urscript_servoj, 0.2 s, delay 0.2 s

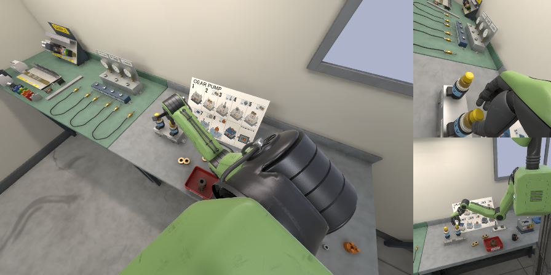R joints 19 11 96 -80 17, 582 -249 1054, 0 0 -100, 96 -29 0, 28, tips 15 25 124, 24 68 126, 6 68 125, -10 41 61. Torso joints 917. Head -43 58. Camera 101 -48 1658, 39 -36 -84, -68 -73 0
servoj([0.3354, 0.1858, 1.6769, -1.3906, 0.2941])
rq_move(181)
set_thumb([0.015, 0.025, 0.124])
set_index([0.024, 0.068, 0.126])
set_middle([0.006, 0.068, 0.125])
set_ring([-0.010, 0.041, 0.061])
set_torso([0.917])
set_head([-0.7497, 1.0058])

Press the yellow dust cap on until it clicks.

servoj([0.3475, 0.1878, 1.7053, -1.4320, 0.2996])
rq_move(229)
set_thumb([0.015, 0.034, 0.124])
set_index([0.024, 0.057, 0.126])
set_middle([0.006, 0.059, 0.126])
set_ring([-0.010, 0.040, 0.066])
set_head([-0.7482, 1.0060])
